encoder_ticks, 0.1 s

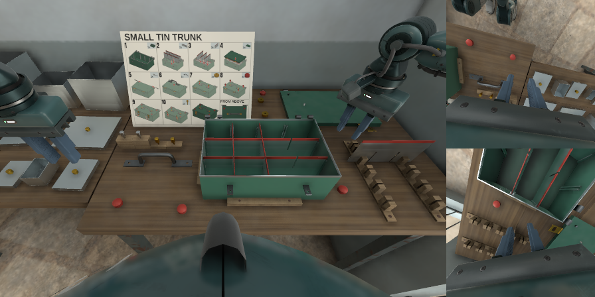R joints 100 58 -100 97 -85 88 -91, 475 -313 947, 0 0 -100, 77 63 0, 28. L joints -28 116 31 124 109 -78 45, 354 308 990, 0 0 -100, 0 100 0, 30. Torso joints 359. Base. Head 0 48. Camera 108 0 1285, 67 0 -74, 0 -100 0
3191,2712,907,3152,1085,3050,1010,28,1733,3368,2399,3463,3293,1164,2563,30,359,0,0,2048,2048,2595

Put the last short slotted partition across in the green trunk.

3189,2766,907,3102,1073,3062,1066,28,1732,3369,2399,3462,3293,1165,2563,30,360,0,0,2048,2049,2595
